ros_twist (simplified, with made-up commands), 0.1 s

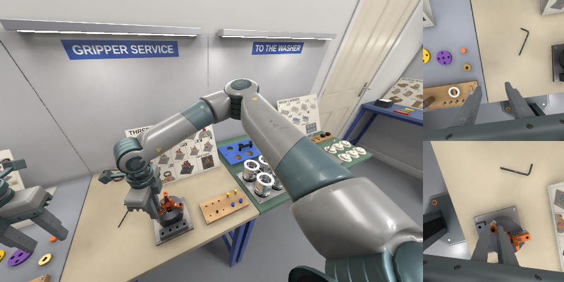R 457 33 107, 0 0 -100, 92 -40 0, 16. L 460 296 161, 0 0 -100, 0 -100 0, 54. Base. Camera 136 -34 588, 75 -34 -57, -41 -91 0

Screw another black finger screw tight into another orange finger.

right_twist: {linear: {x: 0.007, y: 0.002, z: 0.002}, angular: {x: -0.01, y: 0.00, z: -1.98}}
right_gripper: {position: 0.000}
left_twist: {linear: {x: 0.000, y: 0.000, z: 0.000}, angular: {x: 0.00, y: 0.00, z: 0.00}}
left_gripper: {position: 0.054}
cmd_vel: {linear: {x: 0.000, y: 0.000}, angular: {z: 0.00}}
